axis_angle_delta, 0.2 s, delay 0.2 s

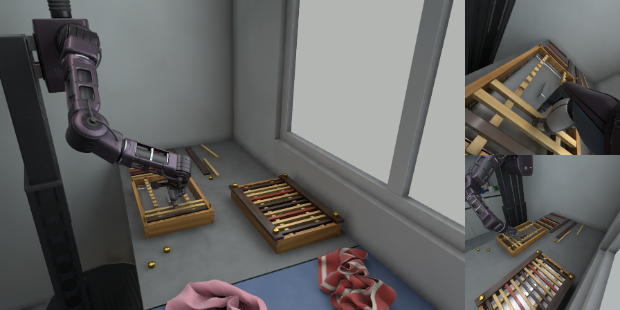R 250 -356 52, 0 0 -100, 19 98 0, 3, tips 12 27 105, 13 49 107, 5 37 55, -8 34 50, -17 32 46. Base. Camera -58 -1254 614, 47 79 -38, 86 -51 -1

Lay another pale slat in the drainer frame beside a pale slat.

position: 0.0 0.0 0.0; gripper: 1.6; thumb: 0.1 -0.9 -0.1; index: -0.1 0.8 -0.1; middle: 0.0 0.0 0.4; ring: 0.0 0.0 0.3; little: -0.1 0.1 0.3
base: 0.0 0.0 0.0
